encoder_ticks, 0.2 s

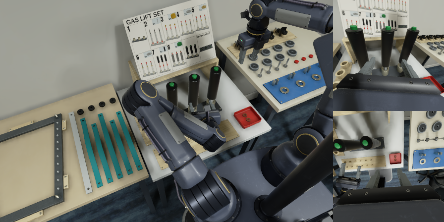R joints -1 19 13 87 -24 80 19, 462 -210 394, 0 0 -100, 0 -100 0, 50. L joints 4 65 34 139 12 -92 -48, 438 6 234, 91 -28 -30, -29 -96 0, 75. Torso joints 540. Base. Camera -94 349 1051, 56 -19 -81, -39 -92 -5
2038,2261,2196,3043,1777,2956,2263,50,2093,2789,2430,3630,2186,1007,1497,75,540,0,0,2048

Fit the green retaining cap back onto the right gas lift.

2038,2262,2196,3043,1776,2956,2263,50,2091,2792,2430,3628,2187,1005,1497,75,540,0,0,2048
